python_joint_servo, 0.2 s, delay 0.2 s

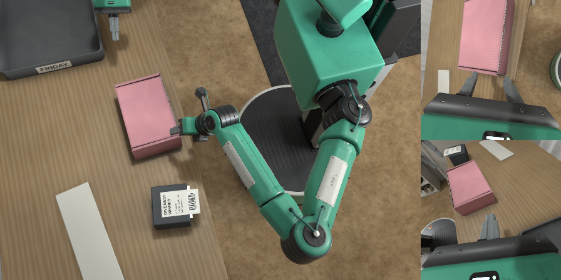R joints 84 55 -69 87 -59 71 -47, 670 -247 163, 18 74 -65, 97 -23 0, 0. L joints 106 52 -93 128 -102 66 -14, 536 131 135, 49 -33 -81, -86 0 -52, 57. Torso joints 457. Base. Camera 589 653 1310, -10 -37 -92, -97 26 0
right.servo_j([1.466, 0.960, -1.196, 1.524, -1.036, 1.232, -0.820])
right.gripper.move(0.000)
left.servo_j([1.857, 0.908, -1.624, 2.234, -1.776, 1.143, -0.249])
left.gripper.move(0.057)
torso.move(0.457)
base.move(0.000, 0.000, 0.000)

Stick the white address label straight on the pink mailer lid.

left.servo_j([1.895, 1.168, -1.664, 2.327, -1.833, 1.177, -0.458])
left.gripper.move(0.048)
